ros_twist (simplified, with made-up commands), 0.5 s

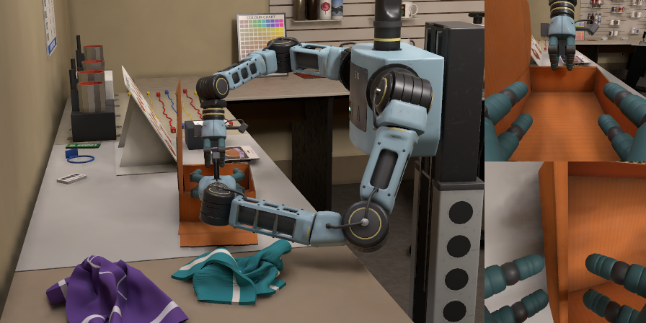R 457 -166 60, 0 32 -95, -1 95 32, 32, tips 19 -24 109, 19 24 109, -19 24 109, -19 -23 109. L 452 33 93, -1 -100 -4, -100 1 0, 72, tips 19 44 131, 19 -44 131, -19 -43 131, -19 43 131. Base. Camera 458 1659 575, -4 -96 -26, -100 4 -2

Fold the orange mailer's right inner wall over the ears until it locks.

right_twist: {linear: {x: 0.000, y: -0.003, z: 0.027}, angular: {x: -0.06, y: 0.00, z: 0.00}}
right_gripper: {position: 0.035}
right_thumb: {thumb_x: 0.000, thumb_y: -0.001, thumb_z: 0.002}
right_index: {index_x: 0.000, index_y: 0.000, index_z: 0.000}
right_middle: {middle_x: 0.000, middle_y: 0.000, middle_z: 0.000}
right_ring: {ring_x: 0.000, ring_y: -0.002, ring_z: -0.001}
left_twist: {linear: {x: 0.000, y: 0.001, z: 0.000}, angular: {x: 0.00, y: 0.00, z: 0.00}}
left_gripper: {position: 0.073}
left_thumb: {thumb_x: 0.000, thumb_y: 0.000, thumb_z: 0.000}
left_index: {index_x: 0.000, index_y: 0.000, index_z: 0.000}
left_middle: {middle_x: 0.000, middle_y: -0.004, middle_z: 0.001}
left_ring: {ring_x: 0.000, ring_y: 0.002, ring_z: 0.001}
cmd_vel: {linear: {x: 0.000, y: 0.000}, angular: {z: 0.000}}
